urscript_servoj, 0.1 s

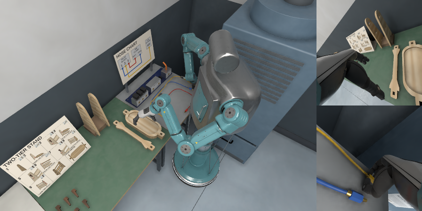R joints 44 76 -129 118 44 -63 -151, -14 -435 -4, -7 8 -99, -79 -61 0, 4, tips 18 32 106, 18 60 107, 6 44 74. L joints 45 8 -41 113 11 -112 45, 469 62 286, 0 0 -100, -100 0 0, 96, tips 15 12 123, 21 -106 124, 4 -106 125. Torso joints 458. Base. Camera 475 750 1315, -8 -61 -79, -99 13 0
servoj([0.7593, 1.3282, -2.2474, 2.0634, 0.7640, -1.0979, -2.6321]) # right
rq_move(243) # right
set_thumb([0.018, 0.032, 0.106]) # right
set_index([0.018, 0.060, 0.107]) # right
set_middle([0.006, 0.044, 0.074]) # right
servoj([0.7882, 0.1391, -0.7213, 1.9659, 0.1865, -1.9473, 0.7843]) # left
rq_move(0) # left
set_thumb([0.015, 0.012, 0.123]) # left
set_index([0.021, -0.106, 0.124]) # left
set_middle([0.004, -0.106, 0.125]) # left
set_torso([0.458])
set_base([0.000, 0.000, 0.0000])

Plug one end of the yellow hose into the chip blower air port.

servoj([0.7583, 1.3244, -2.2463, 2.0586, 0.7631, -1.0926, -2.6337]) # right
rq_move(255) # right
set_thumb([0.020, 0.051, 0.095]) # right
set_index([0.021, 0.043, 0.096]) # right
set_middle([0.006, 0.044, 0.071]) # right
